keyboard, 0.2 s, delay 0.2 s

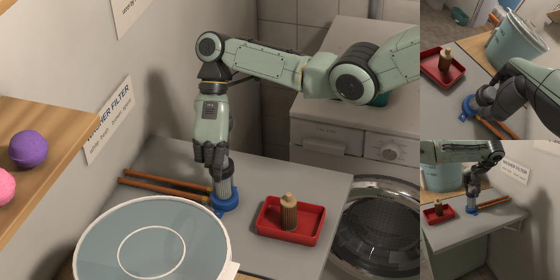R -61 1074 1177, 0 100 -1, -20 -1 -98, 40, tips 19 16 149, 20 97 150, 8 53 89, -13 48 79. Base. Camera 1198, -5 65 76, 100 8 0

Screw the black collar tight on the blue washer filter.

> e3 x19 thumb 0 1 0 index 0 -3 0
